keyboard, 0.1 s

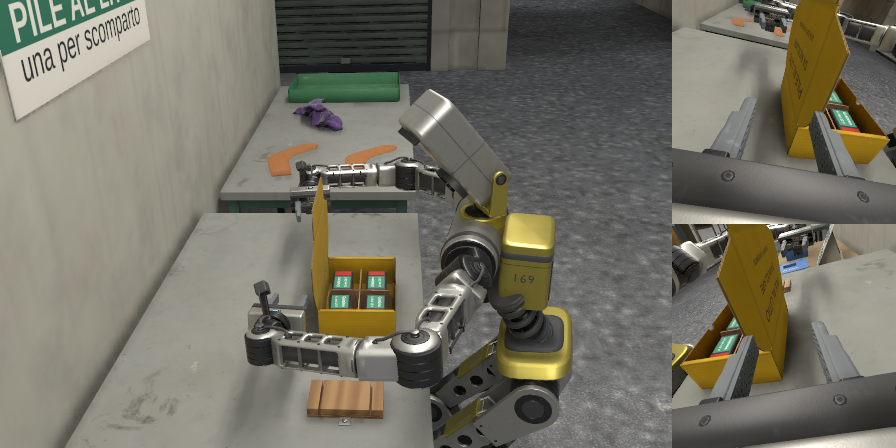R -95 775 1685, 3 14 -99, -100 3 -3, 53. L -125 775 1259, 17 14 98, 98 0 -17, 52. Base. Camera 933, -2 43 90, 100 4 0

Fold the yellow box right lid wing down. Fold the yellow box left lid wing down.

R> d2 f2 s15 x1 L> d3 f2 w14
